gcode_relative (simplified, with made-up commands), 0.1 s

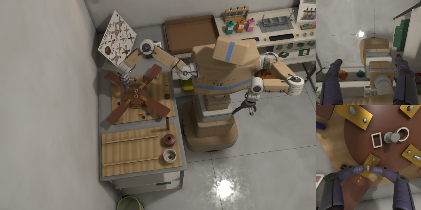R -70 -693 84, 0 0 -100, 97 -26 0, 14, tips 0 -17 130, 0 14 130. L 282 91 152, 0 0 -100, 0 -100 0, 126, tips 0 75 146, 0 -74 147. Base. Camera 971 -473 1754, -46 -1 -89, 11 99 -7

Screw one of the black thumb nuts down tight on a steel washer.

T1 G91 G1 X-2.3 Y-0.2 Z8.1 A0.0 B0.0 C1.5 S33.4
